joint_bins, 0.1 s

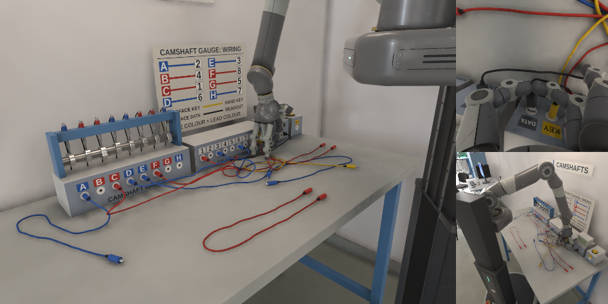R joints 52 63 2 96 -46 29 -84, 359 -461 891, -17 -16 -97, 46 86 -22, 0, tips 0 -12 158, 30 94 176, 0 7 160, -30 100 174. Torso joints 987. Base. Camera 230 698 1255, 25 -91 -33, -97 -25 -4

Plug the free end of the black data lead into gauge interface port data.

128 128 128 128 128 128 128 0 128 128 128 128 128 128 128 128 128 128 128 128 128 128 128 128
